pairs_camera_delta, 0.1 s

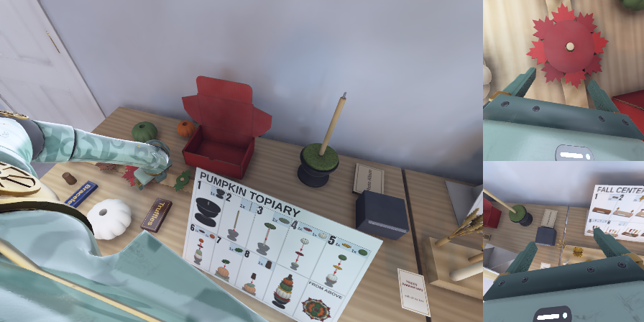R 597 12 337, -1 0 100, 100 -2 1, 110. L -314 57 811, -35 33 88, 65 -59 48, 101. Base. Head 33 50. Camera 1476, 0 -64 -77

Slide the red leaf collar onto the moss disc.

R: position x=+0 y=+0 z=+0 grip=-1 | L: position x=-5 y=+4 z=+10 rotation rx=+0.1 ry=+0.0 rz=+0.0 | base forward=+0 left=+0 turn_left=+0.0
